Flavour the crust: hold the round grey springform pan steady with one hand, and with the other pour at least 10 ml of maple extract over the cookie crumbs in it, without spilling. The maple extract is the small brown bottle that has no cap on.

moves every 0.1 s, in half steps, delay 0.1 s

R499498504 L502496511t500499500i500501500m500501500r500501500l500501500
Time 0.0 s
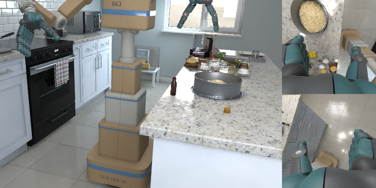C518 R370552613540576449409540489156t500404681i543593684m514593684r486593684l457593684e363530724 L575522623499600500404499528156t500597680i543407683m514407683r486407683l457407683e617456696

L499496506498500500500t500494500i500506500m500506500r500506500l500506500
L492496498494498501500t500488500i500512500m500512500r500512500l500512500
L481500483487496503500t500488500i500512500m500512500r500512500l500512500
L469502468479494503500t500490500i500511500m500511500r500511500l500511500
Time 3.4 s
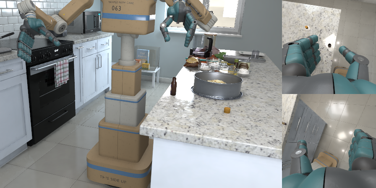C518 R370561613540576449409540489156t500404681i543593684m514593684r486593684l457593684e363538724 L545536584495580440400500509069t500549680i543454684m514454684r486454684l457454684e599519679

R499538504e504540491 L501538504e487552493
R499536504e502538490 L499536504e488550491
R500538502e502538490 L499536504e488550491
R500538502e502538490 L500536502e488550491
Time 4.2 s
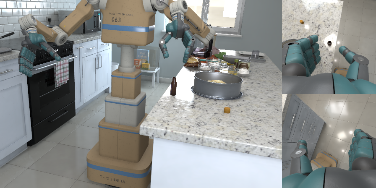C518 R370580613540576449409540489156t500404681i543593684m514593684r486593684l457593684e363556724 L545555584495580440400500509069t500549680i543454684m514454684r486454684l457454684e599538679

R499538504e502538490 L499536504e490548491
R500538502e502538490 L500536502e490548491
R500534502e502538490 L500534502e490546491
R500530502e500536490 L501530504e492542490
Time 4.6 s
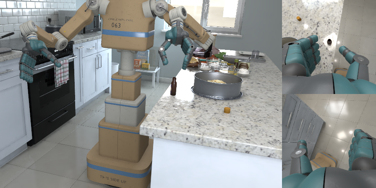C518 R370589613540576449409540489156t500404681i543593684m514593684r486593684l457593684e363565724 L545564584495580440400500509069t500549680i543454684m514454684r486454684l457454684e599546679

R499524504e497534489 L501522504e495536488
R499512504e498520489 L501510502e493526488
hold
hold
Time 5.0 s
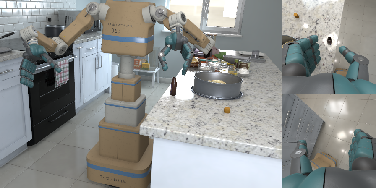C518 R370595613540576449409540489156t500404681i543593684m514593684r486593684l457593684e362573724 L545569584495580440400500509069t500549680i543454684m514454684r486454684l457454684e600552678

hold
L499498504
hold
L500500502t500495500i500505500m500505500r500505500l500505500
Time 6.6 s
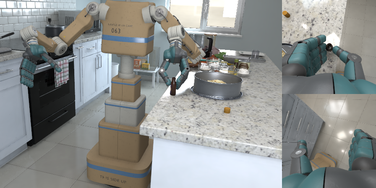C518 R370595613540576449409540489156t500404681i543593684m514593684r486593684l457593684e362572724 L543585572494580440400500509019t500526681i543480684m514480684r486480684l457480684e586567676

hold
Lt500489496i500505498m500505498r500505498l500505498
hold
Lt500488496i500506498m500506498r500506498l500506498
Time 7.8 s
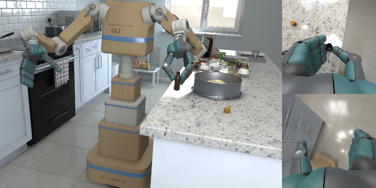C518 R370595613540576449409540489156t500404681i543593684m514593684r486593684l457593684e362572724 L547575562494580440400499509017t500524680i543481683m514481684r486481683l457481683e586559668

L543490407
L543502407
L542516413
L540530419
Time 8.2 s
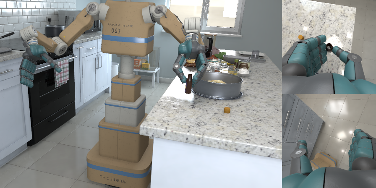C518 R370595613540576449409540489156t500404681i543593684m514593684r486593684l457593684e362573724 L557573541492581442401498511017t500524680i543481683m514481684r486481683l457481683e577550656

L532542436
L518544461497500497500
L509538481
L503526497
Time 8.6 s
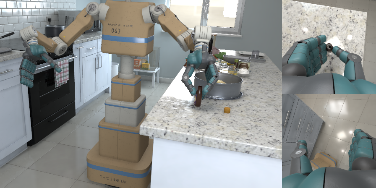C518 R370595613540576449409540489156t500404681i543593684m514593684r486593684l457593684e362573724 L564582526492581442401498511017t500524680i543481683m514481684r486481683l457481683e568543647

L501516504
L501516506
L499516504502500500500
hold
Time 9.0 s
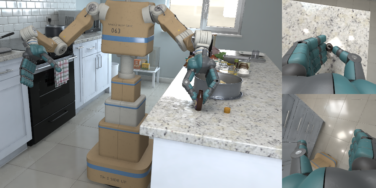C518 R370595614540576449409540489156t500404681i543593684m514593684r486593684l457593684e362572724 L565585524493580440401500511017t500524680i543481683m514481684r486481683l457481683e566544647

hold
hold
hold
L501508506t500493498i500503499m500504499r500503499l500503499
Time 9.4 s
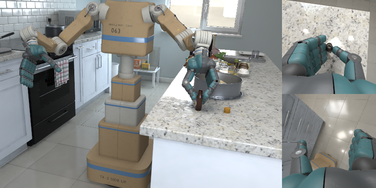C518 R370595613540576449409540489156t500404681i543593684m514593684r486593684l457593684e362572723 L565585524493580440401499511017t500524680i543481683m514481684r486481683l457481683e566543647

L501500504t500499500i500501500m500501500r500501500l500501500
Lt500501500i500499500m500499500r500499500l500499500
L501500506t500501500i500498500m500498500r500498500l500498500
L500494510t500502500i500498500m500497500r500498500l500498500
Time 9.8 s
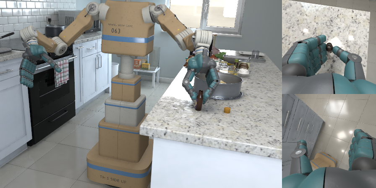C518 R370595613540576449409540489156t500404681i543593684m514593684r486593684l457593684e362572723 L565585524493580441401499511019t500525680i543480684m514480684r486480684l457480684e566543646

L500486516t500502500i500497500m500497500r500497500l500497500
L505466524t500509500i500491500m500491500r500491500l500491500
L510446533t500514500i500486500m500485500r500486500l500486500
L523430543500504500500t500518501i500485500m500484500r500485500l500485500
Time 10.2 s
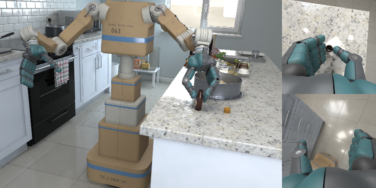C518 R370595613540576449409540489156t500404681i543593684m514593684r486593684l457593684e362573724 L565582526493580441401499511026t500528680i543476684m514476684r486476684l457476684e568544648

L535426550500508500500t500518500i500484499m500484499r500484499l500484499
L550432555502510500500t500512500
L562446558502512500500i500493500m500493500r500493500l500493500
L570458560502516500500i500497500m500497500r500497500l500497500
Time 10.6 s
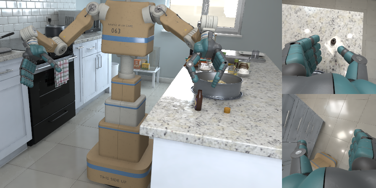C518 R370595613540576449409540489156t500404681i543593684m514593684r486593684l457593684e362572724 L573568536491580441401500515062t500545680i543458683m514458683r486458683l457458683e581541654

L575470563502516500500
L577478564502516500500
L579486564502518500500
L580492562502518500500
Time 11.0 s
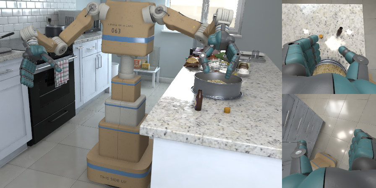C518 R370595613540576449409540489156t500404681i543593684m514593684r486593684l457593684e362572724 L589562549484581444404500527067t500548680i543455683m514455683r486455683l457455683e598534666

L580496562502516499500
L577498564502516499500
L577502564502514500500
L577504566500514500500
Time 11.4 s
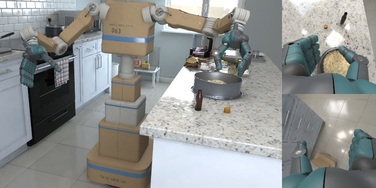C518 R370595613540576449409540489156t500404681i543593684m514593684r486593684l457593684e362572724 L606562562478582447408500539067t500548680i543455683m514455683r486455683l457455683e609526678

L575504565500512498500
L566504559502510499500
L553504552502508500500
L538502540
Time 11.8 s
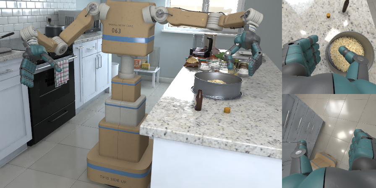C518 R370595613540576449409540489156t500404681i543593684m514593684r486593684l457593684e362572724 L623563575473582450412500548067t500548680i543455683m514455683r486455683l457455683e615519687

L522498528500502498500
hold
L498496508
hold
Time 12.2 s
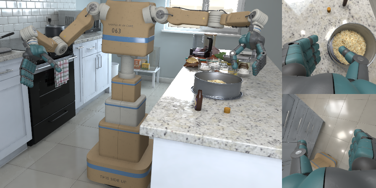C518 R370595613540576449409540489156t500404681i543593684m514593684r486593684l457593684e362572723 L629564580472582451413500550067t500548680i543455683m514455683r486455683l457455683e616516690

hold
hold
R499498504
R497504503 L498494508
R497508503e504510491 Le495516488
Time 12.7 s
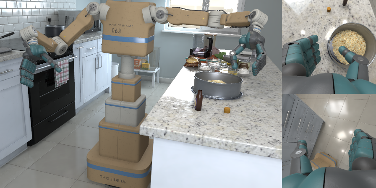C518 R370595613540576449409540489156t500404681i543593684m514593684r486593684l457593684e362572723 L629564580472583451413500550067t500548680i543455683m514455683r486455683l457455683e616516690

R499512504e502516490 L499494506500500500500e493520486
R500514502e502518490 Le493522486
R500516502e504520491 Le495520486
R499522504e504524491 Le495522488
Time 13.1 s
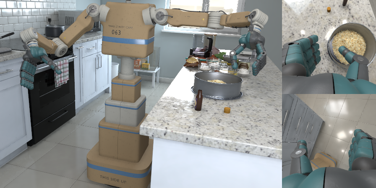C518 R370598613540576449409540489156t500404681i543593684m514593684r486593684l457593684e362576724 L629564580472583451413500550067t500548680i543455683m514455683r486455683l457455683e616518689

R497524503e502528490 Le495524488
R498528501e502530490 Le495526486
R500530502e502534490 Le493528486
R500532502e502536490 Le494530484
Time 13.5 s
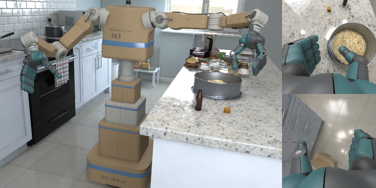C518 R370604613540576449409540489156t500404681i543593684m514593684r486593684l457593684e361582724 L629564580472583451413500550067t500548680i543455683m514455683r486455683l457455683e616520689

R499534504e502538492 Le494532484
R499538504e502540492 L496494507e494532484
R497540503e502542492 Le492532484
R498540501e502542490 Le492536482
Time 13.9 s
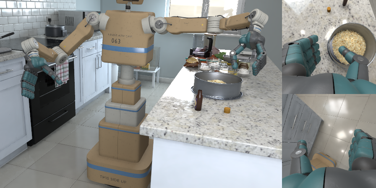C518 R370613613540576449409540489156t500404681i543593684m514593684r486593684l457593684e361591724 L629564580472583451413500550067t500548680i543455683m514455683r486455683l457455683e615525688

R500540502e502542490 Le491536479
R500542502e502542492 Le491536479
R499542504e502542492 Le491536479
R499542504e502542492 Le491538479
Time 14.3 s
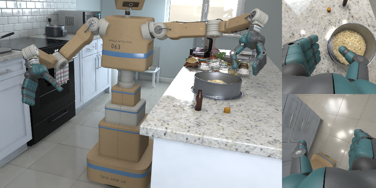C518 R370623613540576449409540489156t500404681i543593684m514593684r486593684l457593684e360600724 L629564580472583451413500550067t500548680i543455683m514455683r486455683l457455683e614530685

R500540502e502542492 Le489538477
R500538502e500540492 Le490538475
R498536501e500540492 Le488538474
R497536503e500540492 L496498507e486538472
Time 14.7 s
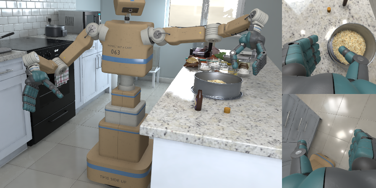C518 R370633613540576449409540489156t500404681i543593684m514593684r486593684l457593684e360610724 L629564580472583451413500550067t500548680i543455683m514455683r486455683l457455683e612536682

R499536504e500540492 Le487538470
R500532502e498540491 Le485538470
R500528502e497538489 L496500507e483538467
R498526501e494536490 Le482536465
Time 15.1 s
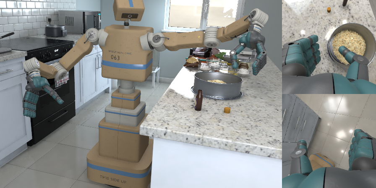C518 R370641613540576449409540489156t500404681i543593684m514593684r486593684l457593684e358619724 L629564580472583451413500550067t500548680i543455683m514455683r486455683l457455683e610543678

R498524501e498532491 Le483530467
R500520502e500526492 Le484522472
R499516504e502520492 Le487518476
R499514504e504516493 L497500505
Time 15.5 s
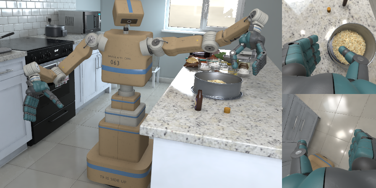C518 R370647613540576449409540489156t500404681i543593684m514593684r486593684l457593684e357625724 L629564580472583451413500550067t500548680i543455683m514455683r486455683l457455683e607548673

R500510502e504514493 L497502505
R500506502
hold
hold
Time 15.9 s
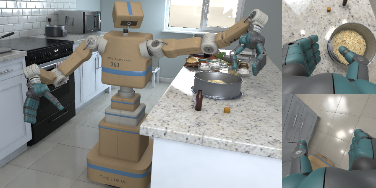C518 R370650613540576449409540489156t500404681i543593684m514593684r486593684l457593684e356628724 L629564580472583451413500550067t500548680i543455683m514455683r486455683l457455683e606550672

L497498505
hold
hold
hold
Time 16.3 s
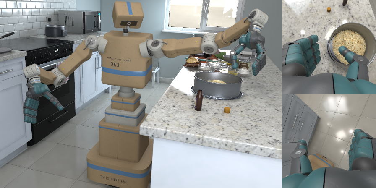C518 R370650613540576449409540489156t500404681i543593684m514593684r486593684l457593684e356628724 L629564580472583451413500550067t500548680i543455683m514455683r486455683l457455683e606550671

L495506505t500495500i500505500m500505500r500505500l500505500
L493514502
L492530498i500505500m500505500r500505500l500505500
L489542493t500495500i500505500m500505500r500505500l500505500
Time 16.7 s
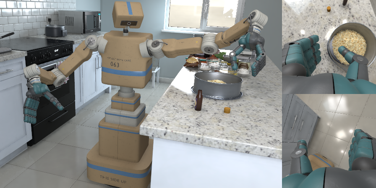C518 R370650613540576449409540489156t500404681i543593684m514593684r486593684l457593684e356628724 L629566579472583451413500550062t500546680i543458684m514458684r486458684l457458684e607550673

L487548493500500502500t500495500i500505500m500505500r500505500l500505500
L487548493t500495500i500505500m500505500r500505500l500505500
L489542495498500501500t500495500i500505500m500505500r500505500l500505500
L490534498t500495500i500505500m500505500r500505500l500505500
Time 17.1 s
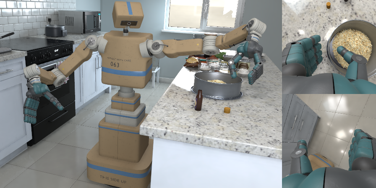C518 R370650613540576449409540489156t500404681i543593684m514593684r486593684l457593684e356628724 L627576576471583451413500550053t500542680i543463684m514463684r486463684l457463684e610554677

L494524501t500495500i500505500m500505500r500505500l500505500
L494520501t500495500i500505500m500505500r500505500l500505500
L493512502t500495500i500505500m500505500r500505500l500505500
L495506505t500495500i500505500m500505500r500505500l500505500
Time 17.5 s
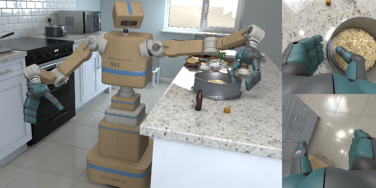C518 R370650613540576449409540489156t500404681i543593684m514593684r486593684l457593684e356628724 L626583575471582451413499550042t500537680i543469683m514469683r486469683l457469683e611555679

Lt500495500i500505500m500505500r500505500l500505500
L498498508t500495500i500505500m500505500r500505500l500505500
Lt500495500i500505500m500505500r500505500l500505500
Lt500495500i500505500m500505500r500505500l500505500
